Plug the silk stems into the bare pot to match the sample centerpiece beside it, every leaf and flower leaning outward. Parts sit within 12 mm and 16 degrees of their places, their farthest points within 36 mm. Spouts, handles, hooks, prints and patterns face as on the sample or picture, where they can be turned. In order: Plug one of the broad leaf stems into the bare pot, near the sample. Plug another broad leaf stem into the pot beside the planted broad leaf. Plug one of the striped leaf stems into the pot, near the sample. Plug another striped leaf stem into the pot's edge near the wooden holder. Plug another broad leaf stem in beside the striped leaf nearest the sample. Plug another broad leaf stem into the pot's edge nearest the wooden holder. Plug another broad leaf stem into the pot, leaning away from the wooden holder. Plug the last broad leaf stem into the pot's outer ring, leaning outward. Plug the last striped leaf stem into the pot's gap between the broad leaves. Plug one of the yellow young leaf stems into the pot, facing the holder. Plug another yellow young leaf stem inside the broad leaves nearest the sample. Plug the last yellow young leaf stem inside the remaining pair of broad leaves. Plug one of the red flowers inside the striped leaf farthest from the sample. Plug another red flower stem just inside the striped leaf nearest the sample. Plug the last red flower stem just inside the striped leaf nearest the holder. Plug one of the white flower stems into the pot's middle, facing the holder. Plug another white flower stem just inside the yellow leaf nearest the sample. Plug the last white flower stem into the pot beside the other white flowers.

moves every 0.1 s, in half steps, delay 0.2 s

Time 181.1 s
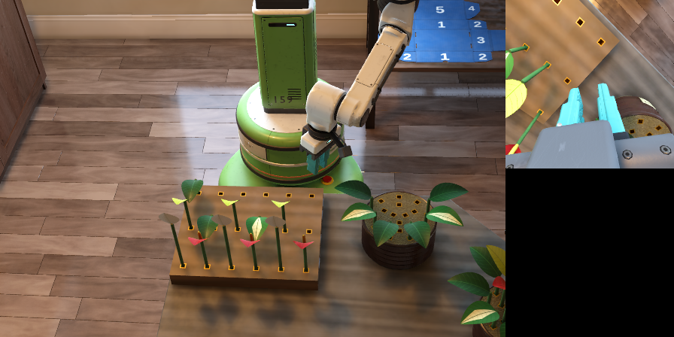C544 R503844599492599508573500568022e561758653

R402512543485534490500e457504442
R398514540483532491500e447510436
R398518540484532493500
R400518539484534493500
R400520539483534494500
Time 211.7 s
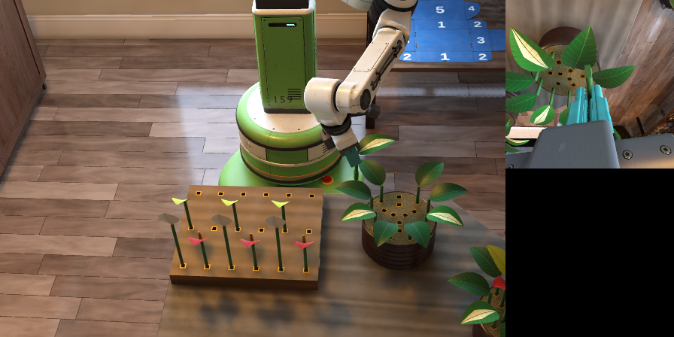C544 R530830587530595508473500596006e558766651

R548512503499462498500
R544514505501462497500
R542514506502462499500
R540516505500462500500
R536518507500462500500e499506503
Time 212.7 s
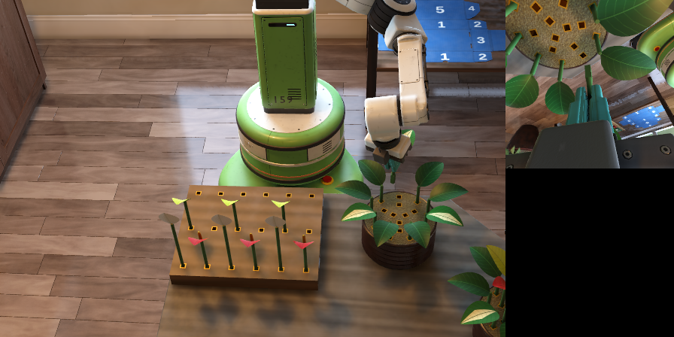C544 R552838589517595527416500555006e557771654

R514524508500462500500
R510524506500462500500
R506524506502468499500
R504522502502480499500
R501520502
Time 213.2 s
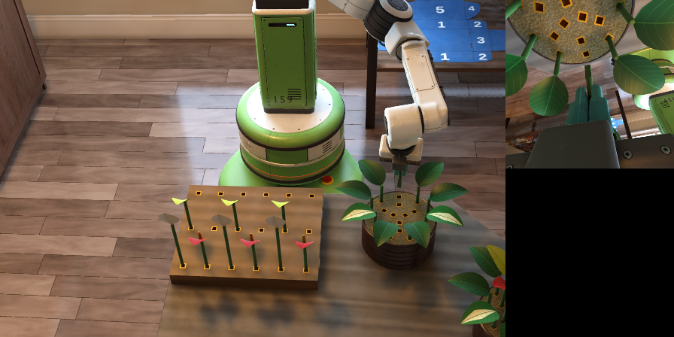C544 R557845591507595531402500522006e555776654

R500514500
hold
hold
hold
R497512499
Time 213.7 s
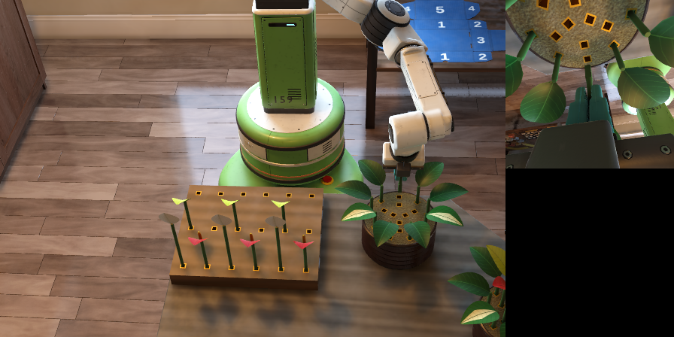C544 R557850591504594533401500513006e554778654

R497524499498502501500
R497526499
R500522500
R500524500
R500528500e494504494
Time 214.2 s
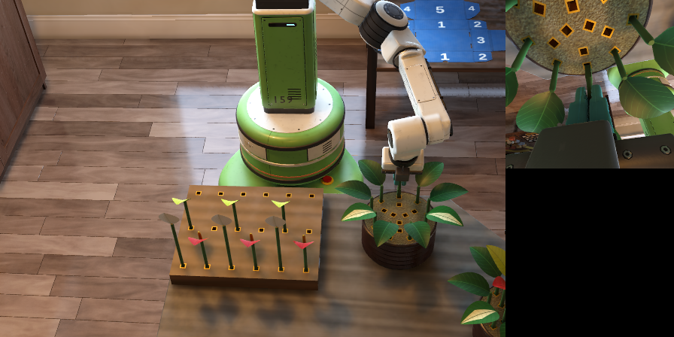C544 R557854591504595532401499514006e553780653

R500532500500496500500
R500534500500490500500
R498530501497484499500
R498524501497480499500
R501518502498478501500
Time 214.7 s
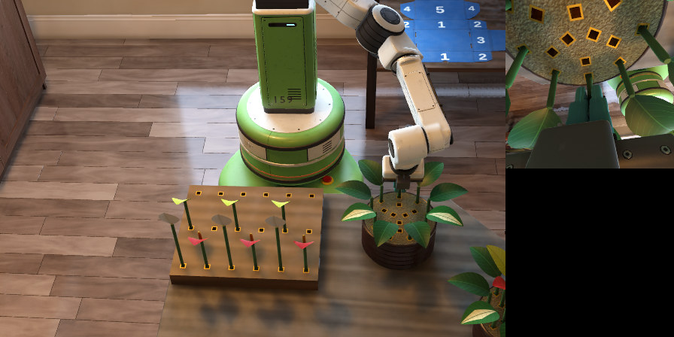C544 R557860591503594533401500510006e550782651

R501516502498482501500
R498516501497488499500
hold
hold
R498506501500510500500
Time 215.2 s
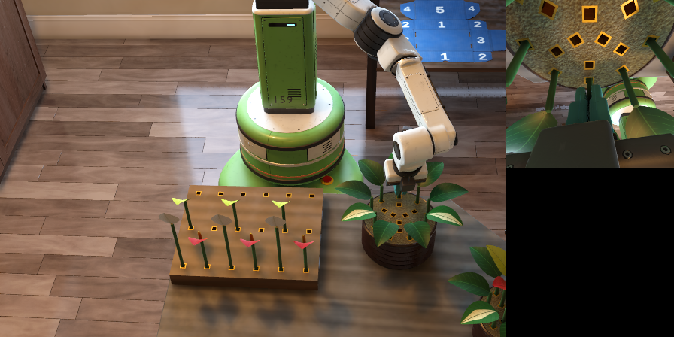C544 R557862591498594533400500495006e549783651

R498498501500522500500
R498492501498526501500
R497488499498526501500
R497490499500520500500
R497496499500514500500
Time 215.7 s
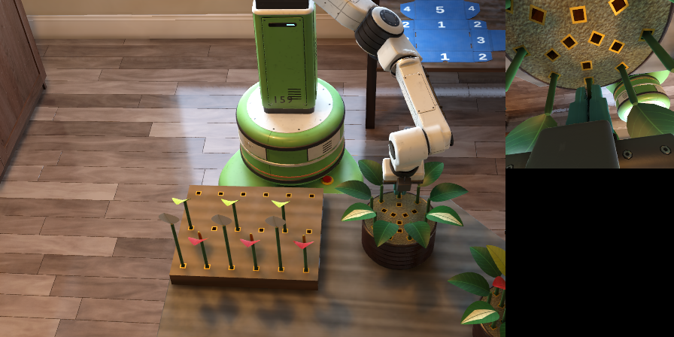C544 R557862591503595532400500509006e550783652

R497504499500516500500
R498510501500520500500
R498514501500522500500
R498516501500518500500
R498518501500512500500
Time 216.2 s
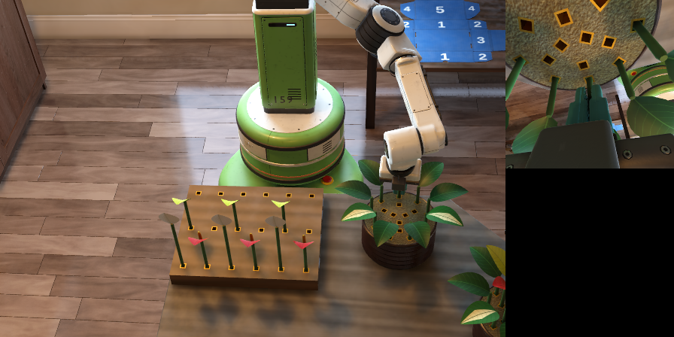C544 R557862591508595531403500526007e550783652

hold
hold
hold
R498506501497484499500
R500500500498472501510
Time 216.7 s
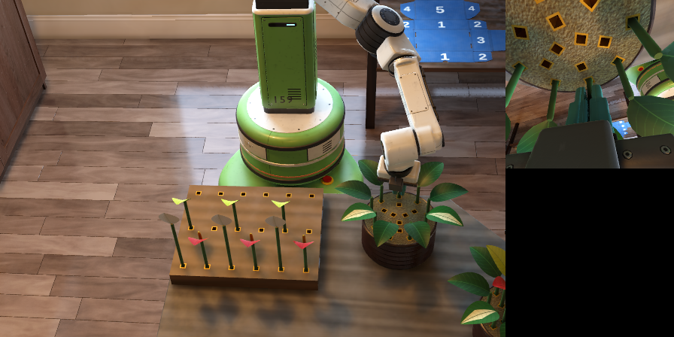C544 R557862591510594531405500532007e550783652

R500498500498478501509
Re502494496
hold
hold
hold
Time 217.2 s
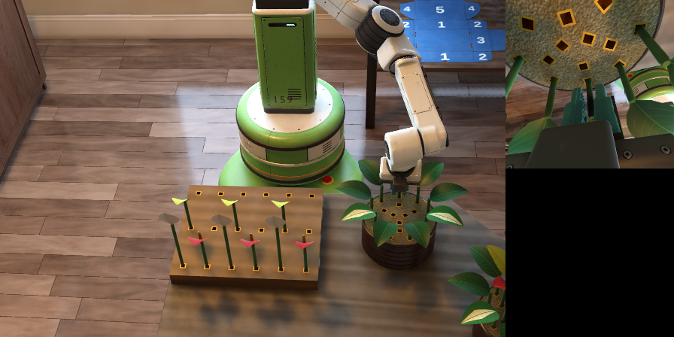C544 R557862591506595532402500519017e550783652

R500498500500498500500
R499490498500494500500
R500480496500490500500
R499470491500492500500
R499462487
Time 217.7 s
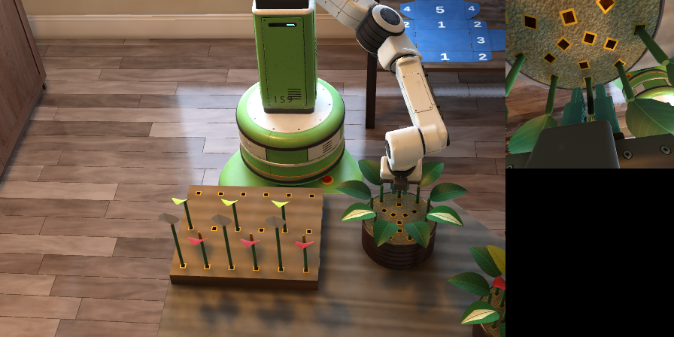C544 R557861591505595532401500516016e550782652

R498454485
R493450483498500501508
R478452485496500500500
R460460491491500501500
R441468497485500502500
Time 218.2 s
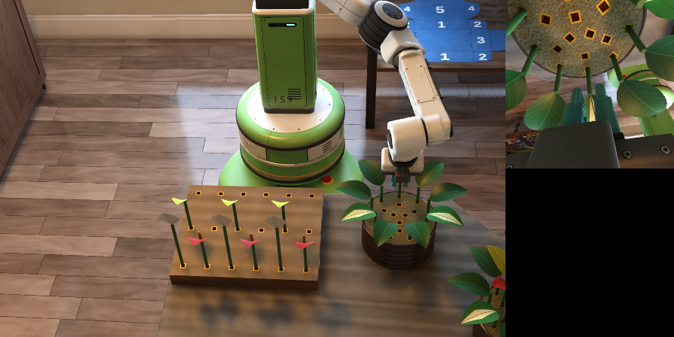C544 R556850587504595531401500514016e552778650

R426476499480500505500e512518537
R412482500477498504500e508524537
R403488503474498503500e500534537
R395494505472500504500e493542536
R392500505471500505500e488544535
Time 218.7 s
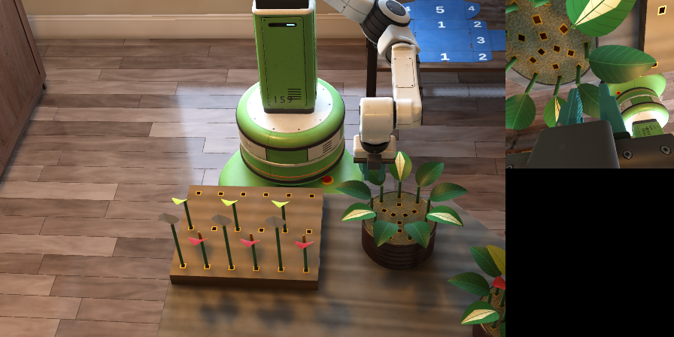C544 R537842586502599514401500513024e554781657

R390504506471500505500
R390508506471500505500
R395514505472500504500
R398518503472500504500
R408522500474500503500e470540515
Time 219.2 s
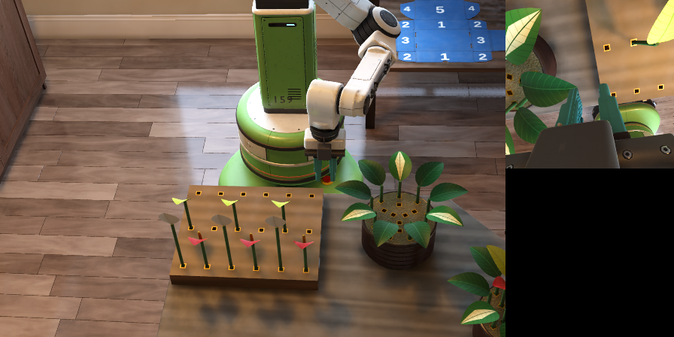C544 R508843588498599487401500513024e550793666

R418526499479498503500e471536510
R435532496483500503500
R449538492488500503500
R472544488491500501500
R488550484
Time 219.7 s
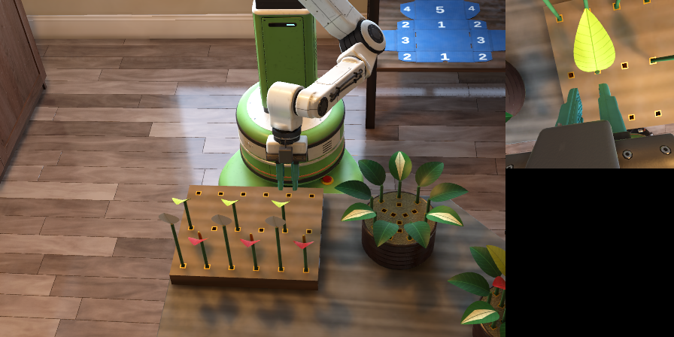C544 R486850587496595468401500512024e542804670

R498544485500500500500
R497534488
R499524491
R500516493
R501508497
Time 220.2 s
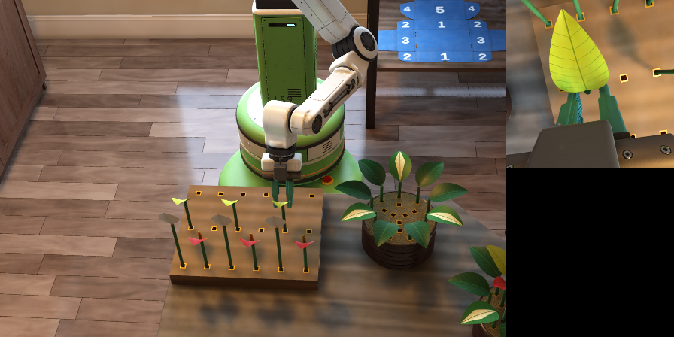C544 R483862583496594466401500512024e537808670

R500502500
hold
hold
R500500500500500500476
hold
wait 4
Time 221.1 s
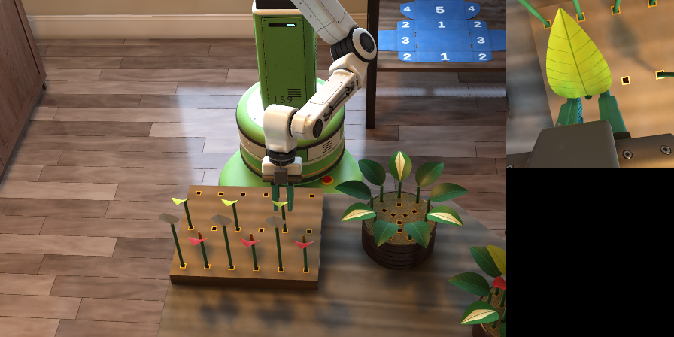C544 R483863583496594466401500512024e536809669

hold
hold
R500494500
R500482500
R500468500
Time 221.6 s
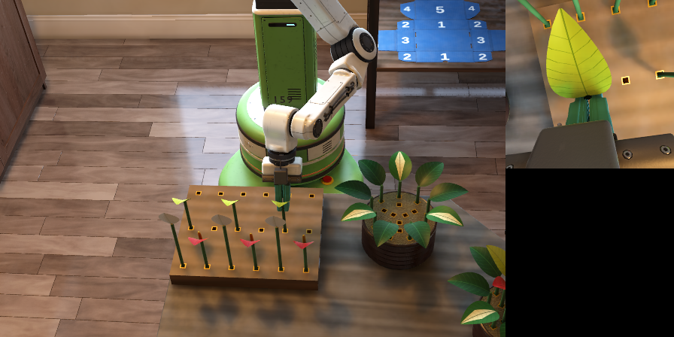C544 R483863583496594466401500512006e536809669

R500456500
R500444500
R499436498e516476479
R501434497500508500500
R508434498500520500500
